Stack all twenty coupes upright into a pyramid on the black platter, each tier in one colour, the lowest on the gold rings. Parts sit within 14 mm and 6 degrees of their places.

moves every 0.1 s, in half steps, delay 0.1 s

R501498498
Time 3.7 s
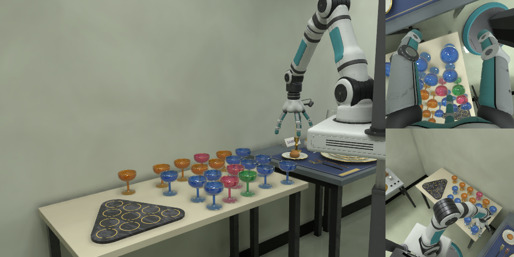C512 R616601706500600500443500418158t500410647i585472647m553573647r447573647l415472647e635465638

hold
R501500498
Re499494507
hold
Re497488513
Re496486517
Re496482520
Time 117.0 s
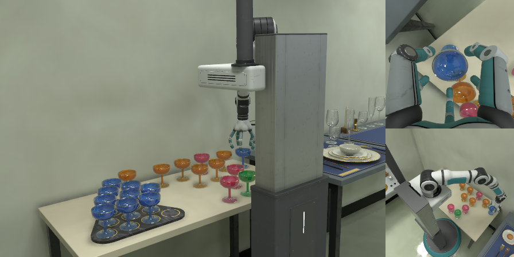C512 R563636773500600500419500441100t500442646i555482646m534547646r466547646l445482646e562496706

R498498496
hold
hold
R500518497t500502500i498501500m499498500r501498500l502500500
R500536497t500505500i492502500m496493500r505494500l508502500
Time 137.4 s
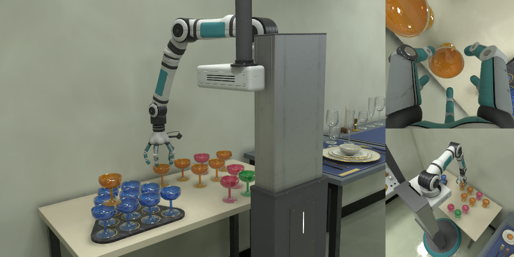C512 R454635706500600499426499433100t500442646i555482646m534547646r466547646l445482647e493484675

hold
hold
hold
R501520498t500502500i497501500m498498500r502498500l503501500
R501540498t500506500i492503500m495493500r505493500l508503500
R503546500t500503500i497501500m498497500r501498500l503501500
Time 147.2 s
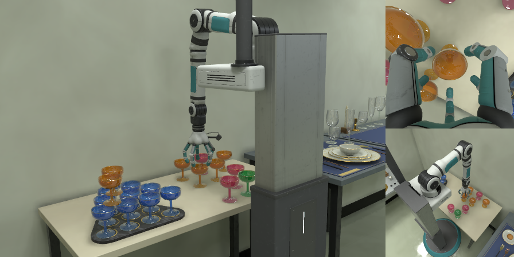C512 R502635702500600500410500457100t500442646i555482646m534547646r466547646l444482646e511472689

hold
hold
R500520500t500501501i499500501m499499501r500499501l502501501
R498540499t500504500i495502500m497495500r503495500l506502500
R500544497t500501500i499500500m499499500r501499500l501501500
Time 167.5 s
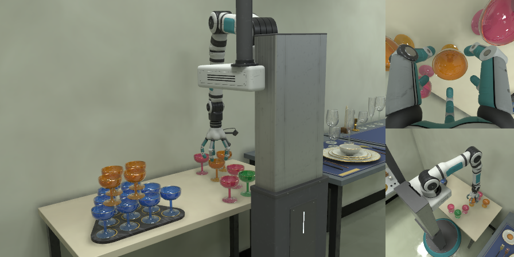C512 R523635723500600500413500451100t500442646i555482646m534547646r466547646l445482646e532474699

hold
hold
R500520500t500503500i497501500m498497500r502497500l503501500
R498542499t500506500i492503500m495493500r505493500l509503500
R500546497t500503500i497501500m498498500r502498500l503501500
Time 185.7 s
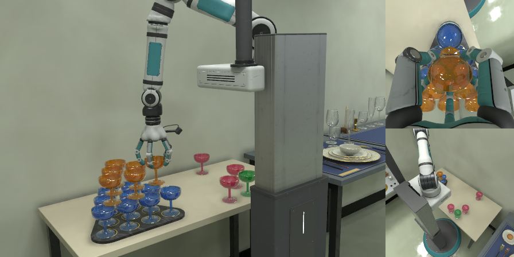C512 R457609616500600500425500433079t500452646i546485646m529538646r472538646l456486646e482447617

hold
hold
hold
R504496501m486483494l519504495
R506496502
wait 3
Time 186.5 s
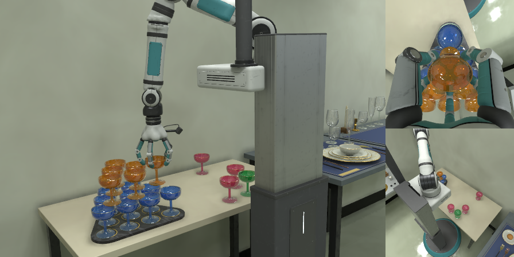C512 R458609616500600500425500433079t500452646i546485646m529539646r472538646l456485646e482447617

R503516500
R502532501
R503534500
R500524500
R503514500
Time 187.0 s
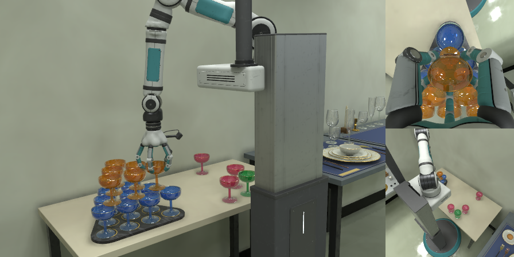C512 R458615616500600500425500433079t500452646i546485646m529539646r472538646l456485646e479453617

R503508500t500511497i484504496m490487496r511488496l514504496
R503502500t500504499i494501499m497495499r504496499l505501499
Rt500499500i501500500m500501500r500501500l499500500
hold
Rm500501500r500501500
Rt500499500i501500500r500501500l499500500
Rt500497500i502499500m501502500r498502500l497499500
Rt500496500i503499500m502503500r498503500l496498500
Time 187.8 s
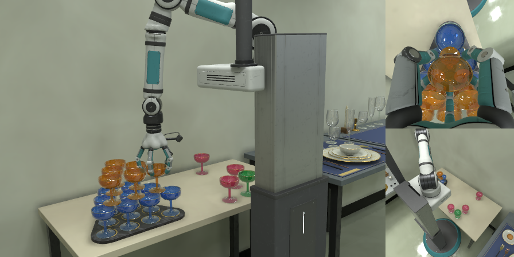C512 R458617616500600500425500433084t500450647i548485646m530540646r471540646l454485646e479454617

Rr498502500l497499500
Rt500499500i501499500l497499500
R503496500r499501500
R503486500
R503472500
R507456501
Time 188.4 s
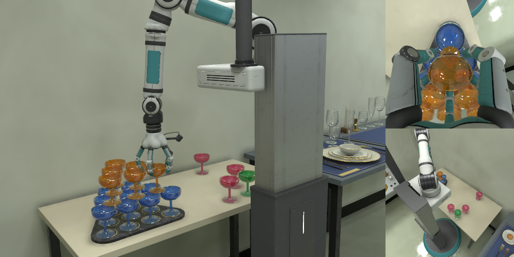C512 R458615616500600500425500433090t500447647i550484646m532543646r469543646l450483646e480452617

R516444506t500498500i502499500m501502500r499502500l498500500
R538440517500498500500t500495500i505498500m503504500r497505500l495499500
R563446528
R585470539500494500500
R597494547500490500500
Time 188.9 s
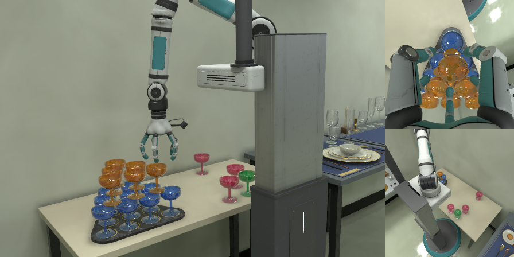C512 R467602621500600500426500433099t500442647i554482646m534546646r466547646l446483646e488438622

R601516548500488500500
R601530548500486500500
R601540545500484500500
R597546547500484500500
R595550546501484498500
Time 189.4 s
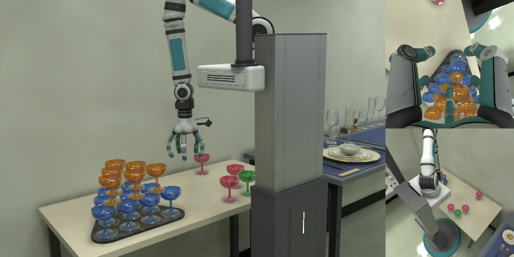C512 R493608634500600499436499424100t500442647i555482646m534547646r466547646l445482646e486446639

R594552544501484498500
R594552542503482500500
R594554542502482501500
R591556542500484500500
R585556539500486500500
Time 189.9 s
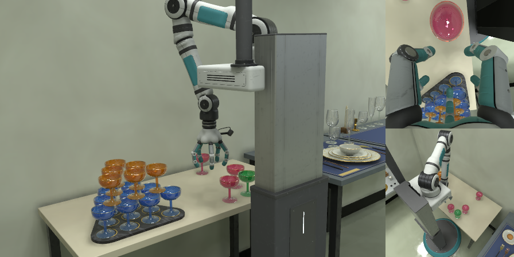C512 R517623646500600499448499414100t500442647i555482646m534547646r466547646l445482646e492467669

R572552533501488498500
R560544526503490500500
R539532516503492500500
R525518508500494500500
R510508504
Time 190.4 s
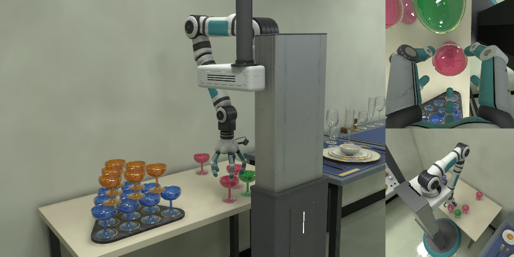C512 R532635653500600500457500410100t500442647i555482646m534547646r466547646l445482646e508480688

R504502501
hold
hold
R503522500t500501500i499500500m499500500r500499500l501500500
R503544500501500498500t500504500i494502500m496495500r504495500l506502500
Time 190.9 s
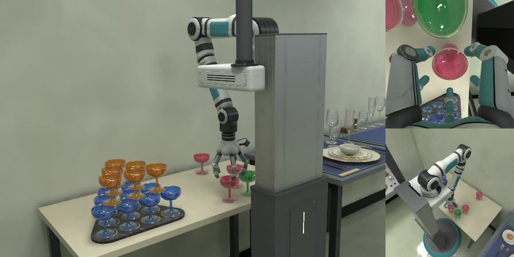C512 R533635653500600500457499410100t500442647i555482646m534547646r466547646l445482646e508481689

R501548498t500502500i499501500m499499500r501499500l502500500
R501536498t500502500i498501500m498498500r501498500l503501500
R503518500t500508499i490503499m494492499r506491499l510503499
R503504500t500501500i499500500m500499500r500499500l500500501
Ri501500501
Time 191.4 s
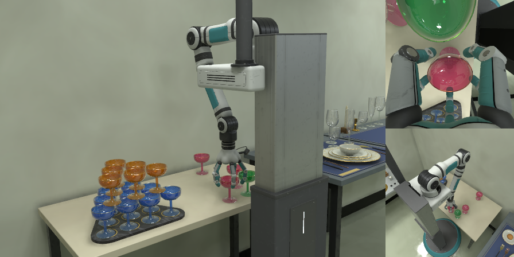C512 R533645653501600500457500410091t500446646i551483646m531543646r468543646l450484646e507491688

Rt500501501i500500501m501501501r500500501l500500501
Rt500505500i496502501r503496501l505502500
Rm500500501r503496501l505502500
Rt500505500i495502500m500501500r503496500l504501500
Rt500504499i495501499m496495499r503496499l505502499
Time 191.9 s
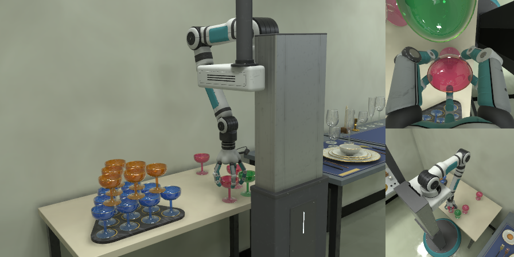C512 R533645653501600500457500410085t500450647i547485647m531542647r471540647l454485647e507491688

Rt500509498i487504497m490487497r508489497l513504497
Rt500515496i479506493m486481494r513482493l521507493
Rt500515496i479506493r513481493
R503496500i480506494m488484495r513483494
R503486500l519506494
R501472498t500514497m489485496
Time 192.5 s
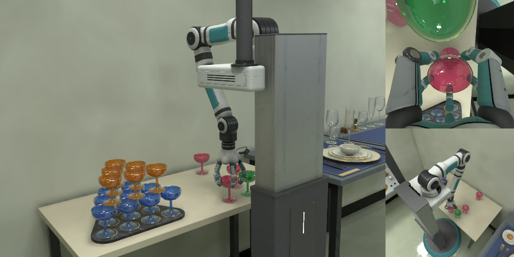C512 R533645653501600500457500410079t500453646i545486646m529539646r472538646l456486646e507491688

R500456497t500513497
R493442496
R477428490i481505495m489486496r512484495l518505495
R458418482
R442412476
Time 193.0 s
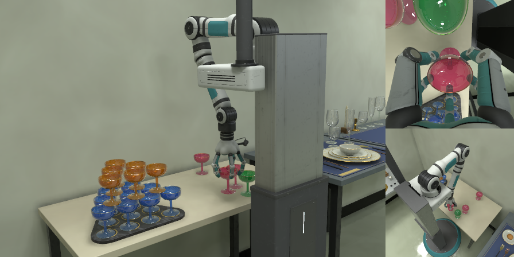C512 R529630652501600500457500410079t500453646i545486646m529539646r472538646l456486646e500472680

R433414471
R427418468
R423424467
R418430466
R418432463
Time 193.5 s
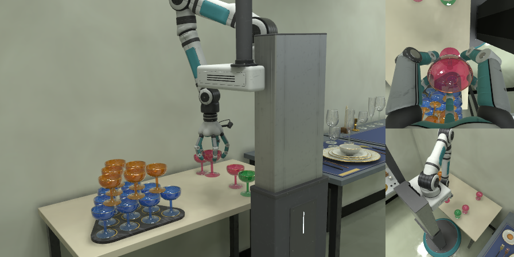C512 R510609644501600500457501410079t500453646i545486646m529539646r472538646l456486646e492444650

R418432463
R416434462
R415436461499500502500
R415436461
R412440461
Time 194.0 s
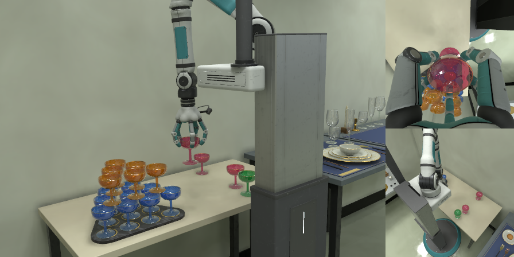C512 R489594634501600500457500410079t500453646i545486646m529539646r472538646l456486646e497429632

R409446455
R407454451
R406460450
R404466451
R404470449m488487496r511484495l518504495
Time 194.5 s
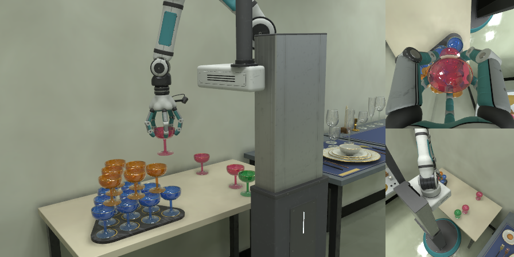C512 R465580622501600500457501410079t500453646i545486646m529539646r472538646l456486646e502423620

R403476447
R403484447
R404500449
R410516451
R426528460
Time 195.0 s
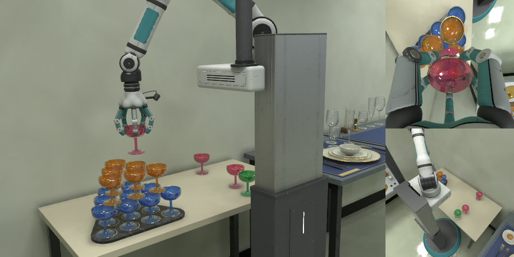C512 R436577607501600500457501410079t500453646i545486646m528539646r471538646l456485646e493432611

R444532470
R468528482i481503495m489486496l518505495
R484518491
R495508496
hold
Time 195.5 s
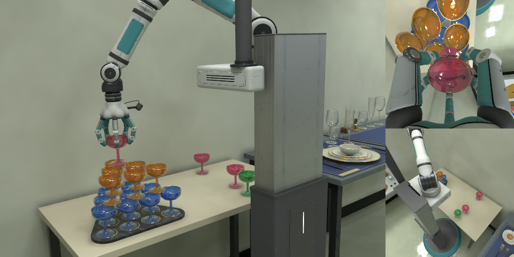C512 R424584601501600500457500410079t500453646i545486646m528539646r472538646l456486646e487440608

hold
hold
R504514501
R504532501
R504536501
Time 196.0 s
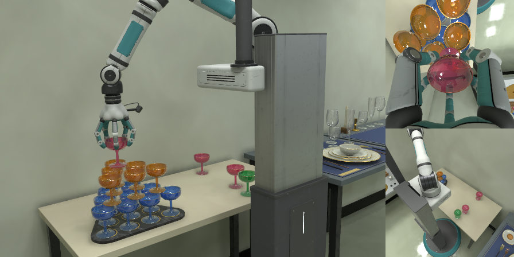C512 R424587601500600500457500410079t500453646i545485646m528539646r472538646l456486646e486442608

R503526500
R503514500
R503508500t500510498i485503497m491489498r509488497l514504497
Rt500503499i495501499m497496499r503496499l505501499
R503498500t500499500i501500500m500501500r500501500l499500500
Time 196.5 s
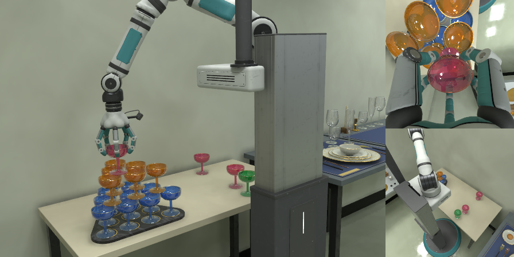C512 R424592601500600500457500410081t500452646i545485646m529539646r471538646l455485646e483446608

hold
Rm500501500r500501500
Rt500499500i501500500m500501500l500499500
Rt500497500i503499500m502502500r498502500l498499500
Rt500496500i504498500m502503500r498503500l496499500
Rt500497500i503499500m502502500l497499500
Ri502499500m501501500l497499500
R503496500
R503486500
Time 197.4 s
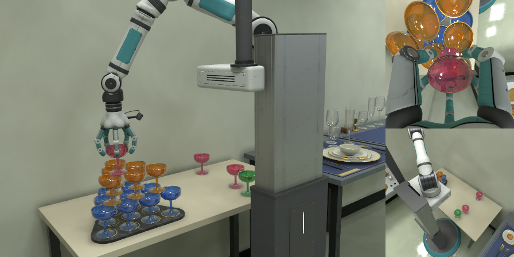C512 R424592601500600500457500410090t500447646i550484646m531543646r469542646l450484646e483446608

R503474500
R504460501
R510450504t500498500i502499500m501501500r499502500l498499500
R524444515t500495500i505498500m503504500r497505500l494498500
R540442530i505498500
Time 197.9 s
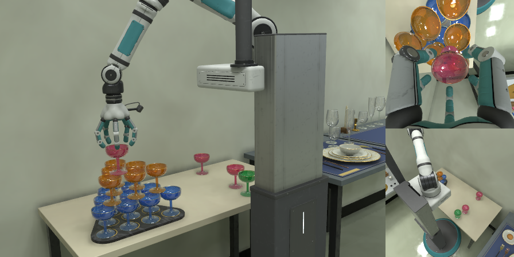C512 R425583601500600500457500410091t500446646i551483646m532543646r468543646l449483646e487441608

R563450547500502500500
R578464560
R587488565500502500500
R587508565500504500500
R585526563501504498500
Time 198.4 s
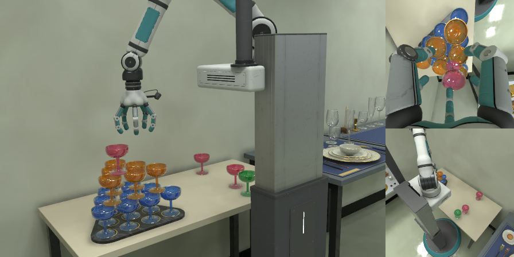C512 R445576617500600499455499411100t500442646i555482646m534547646r466547646l444482646e499426617

R582536564501504498500
R581540562501504498500
R581540562500506500500
R584542562502506501500
R584542562502506501500
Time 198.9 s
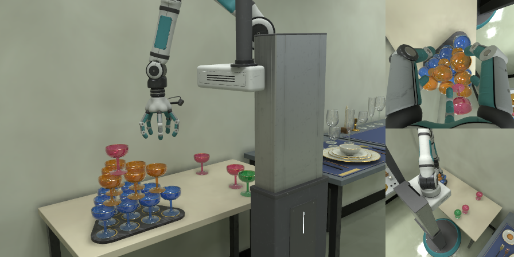C512 R464585632500600499452499412100t500442646i555482646m534547646r466547646l444482646e499426626

R582540561501506498500
R582542561501506498500
R582542561500506500500
R582542561500508500500
R581542562500508500500
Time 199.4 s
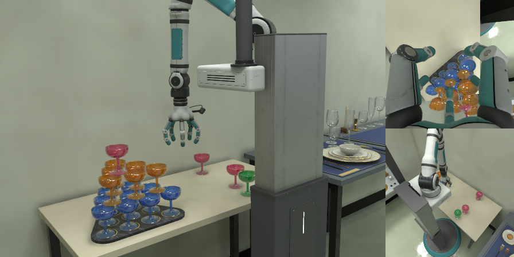C512 R488598651500600500446500416100t500442646i555482646m534547646r466547646l444482646e498434646

R579544561500506500500
R579542561502506501500
R579542561502506501500
R581544559501506498500
R579544561501506498500
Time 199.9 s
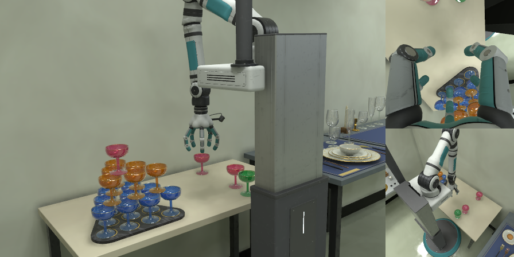C512 R506609666499600499442499419100t500442646i555482646m534547646r466547646l444482646e503443666

R581544559503506500500
R581544559502506501500
R581546559500504500500
R578548560501504498500
R575550557501504498500
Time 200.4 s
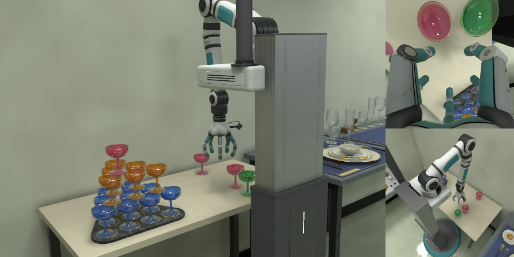C512 R527622682499600499438499422100t500442646i555482646m534547646r466547646l444482646e521456689

R570550553501504498500
R560544544501504498500
R546536535
R531526522
R519516511
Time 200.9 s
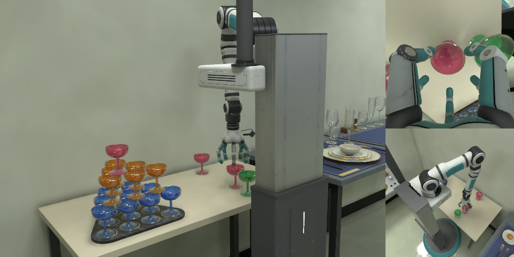C512 R543634695500600500436500423100t500442646i555482646m534547646r466547646l444482646e541469701

R509506505
R502500501500502500500
hold
hold
R501500498
hold
